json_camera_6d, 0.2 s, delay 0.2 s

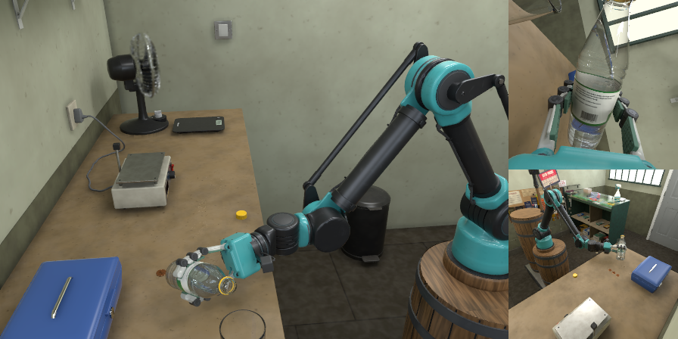R -134 218 816, -78 29 -56, -30 -95 -9, 52. Camera 656, -2 -90 -44
{"arm": {"position": [-0.134, 0.218, 0.816], "rotation": [0.557, -0.098, -0.825, -0.296, -0.951, -0.087], "gripper": 0.052}}

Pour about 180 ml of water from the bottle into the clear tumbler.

{"arm": {"position": [-0.130, 0.223, 0.814], "rotation": [0.592, 0.034, -0.805, -0.219, -0.955, -0.201], "gripper": 0.043}}
